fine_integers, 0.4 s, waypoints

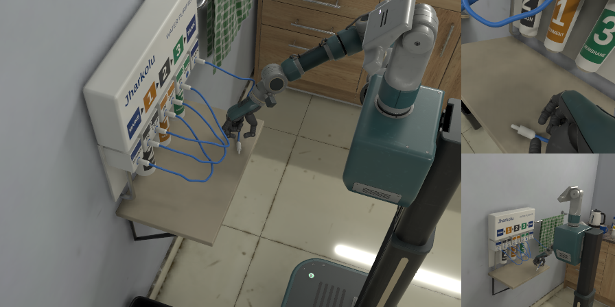R 449 -204 27, -14 33 -93, 93 37 -1, 11, tips 17 28 107, 17 66 108, 6 43 74, -10 40 66, -21 39 60. Camera 102 870 1436, 20 -57 -80, -94 -34 1
44943,-20371,2654,-15858,-23309,-2826,1129,1734,2829,10652,1737,6576,10777,642,4339,7423,-1017,4024,6612,-2109,3860,5988

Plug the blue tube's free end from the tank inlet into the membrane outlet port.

45224,-20493,2081,-15919,-23286,-2946,1175,1742,2794,10648,1719,6556,10798,638,4341,7353,-1027,4041,6546,-2111,3915,5947
